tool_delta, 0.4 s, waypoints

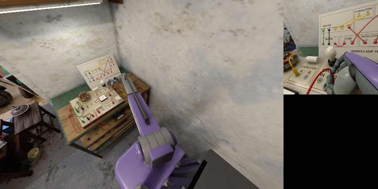R -371 743 740, -55 67 -49, -67 0 74, 0, tips 20 37 104, 20 55 102, 7 32 70, -8 28 64, -17 31 56. Base. Head -42 50. Camera 1673, 0 76 65, 100 0 0

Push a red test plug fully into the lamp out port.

R491498508500500500500t500519488i504484489m500500500r500500499l501500500 B500500500
